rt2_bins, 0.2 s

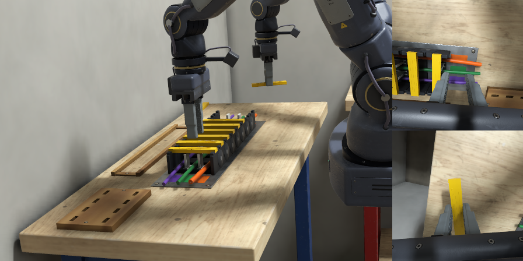R 404 -460 82, 0 0 -100, -29 96 0, 17. L 430 209 109, 0 0 -100, 1 100 0, 29. Base. Camera 43 1360 421, 31 -92 -25, -95 -30 -8

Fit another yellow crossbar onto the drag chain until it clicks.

0 134 168 133 132 129 120 255 107 165 132 128 128 128 188 128 128 128
